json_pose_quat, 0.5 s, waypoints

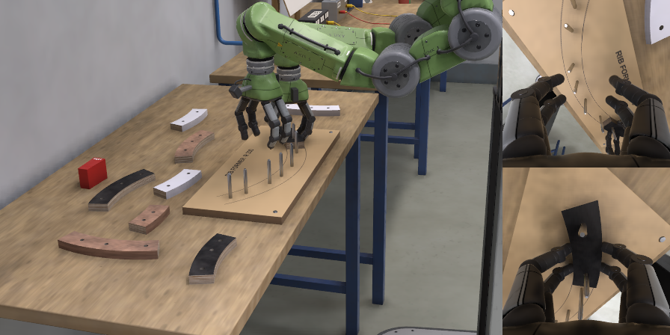R 430 -89 36, 0 0 -100, -89 -45 0, 37, tips 18 -26 146, 18 27 146, -18 27 146, -18 -27 146. L 452 152 118, 0 0 -100, 81 -58 0, 66, tips 18 41 147, 18 -41 147, -18 -41 147, -18 41 147. Base. Camera 133 1780 710, 20 -91 -37, -98 -19 -5
{"right": {"position": [0.430, -0.089, 0.036], "rotation": [0.001, -0.850, 0.526, -0.002], "gripper": 0.037, "thumb": [0.018, -0.026, 0.146], "index": [0.018, 0.027, 0.146], "middle": [-0.018, 0.027, 0.146], "ring": [-0.018, -0.027, 0.146]}, "left": {"position": [0.452, 0.152, 0.118], "rotation": [0.001, 0.889, 0.458, -0.001], "gripper": 0.066, "thumb": [0.018, 0.041, 0.147], "index": [0.018, -0.041, 0.147], "middle": [-0.018, -0.041, 0.147], "ring": [-0.018, 0.041, 0.147]}, "base": [0.000, 0.000, 0.000]}

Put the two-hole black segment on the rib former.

{"right": {"position": [0.430, -0.088, 0.041], "gripper": 0.042, "thumb": [0.018, -0.029, 0.146], "index": [0.018, 0.030, 0.146], "middle": [-0.018, 0.029, 0.146], "ring": [-0.018, -0.030, 0.146]}, "left": {"position": [0.460, 0.227, 0.119], "rotation": [0.002, 0.862, 0.507, -0.002], "gripper": 0.067}}
